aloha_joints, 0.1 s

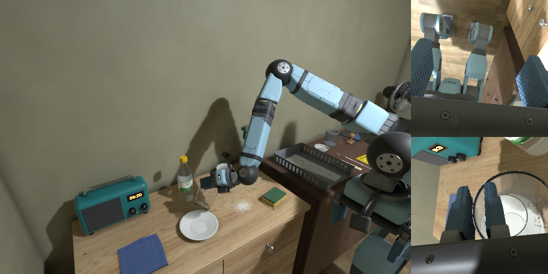R joints -48 135 8 108 -150 63 2, 623 -582 157, 61 -67 -42, -72 -26 -64, 14. L joints 106 5 -89 84 -74 94 -101, 547 -84 330, 0 0 -100, 0 -100 0, 94. Torso joints 286. Camera 970 37 694, -45 -78 -43, -86 51 -2
[1.858, 0.094, -1.558, 1.465, -1.290, 1.638, -1.759, 1.00, -0.837, 2.362, 0.142, 1.885, -2.612, 1.106, 0.031, 0.15, 0.286]

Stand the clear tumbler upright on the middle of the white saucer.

[1.858, 0.094, -1.559, 1.466, -1.290, 1.638, -1.759, 1.00, -0.872, 2.360, 0.226, 1.834, -2.536, 1.052, -0.200, 0.00, 0.286]
